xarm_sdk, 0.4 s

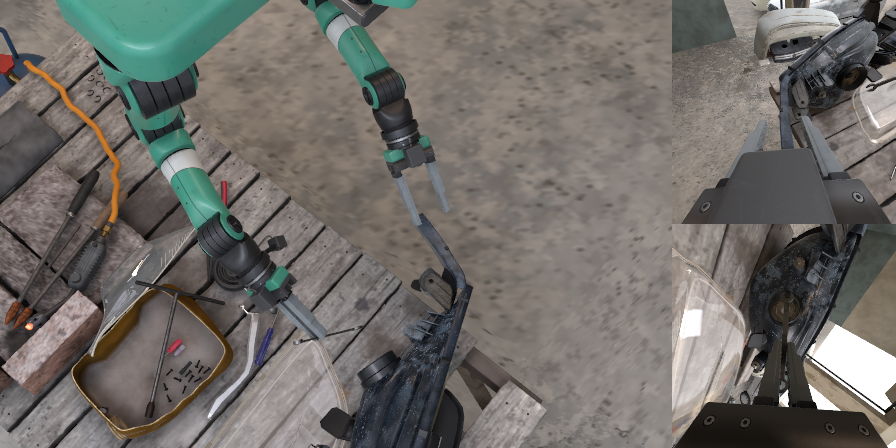R 326 -215 1013, 86 7 -51, 44 42 80, 8. L 315 94 1016, 78 -27 -57, -32 -95 2, 50. Base. Camera 650 -521 2559, -26 28 -92, 72 70 1
right.set_servo_cartesian([325.7, -215.1, 1012.6, 122.7, 19.1, 106.6])
right.set_gripper_position(80)
left.set_servo_cartesian([315.3, 94.1, 1016.3, 178.0, -55.3, -16.7])
left.set_gripper_position(531)
base.move(0.0, 0.0, 0.0)

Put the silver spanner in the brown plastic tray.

right.set_servo_cartesian([313.0, -266.7, 995.4, 123.2, 7.0, 90.2])
right.set_gripper_position(0)
left.set_servo_cartesian([294.9, 99.9, 1062.6, 177.8, -63.8, -16.6])
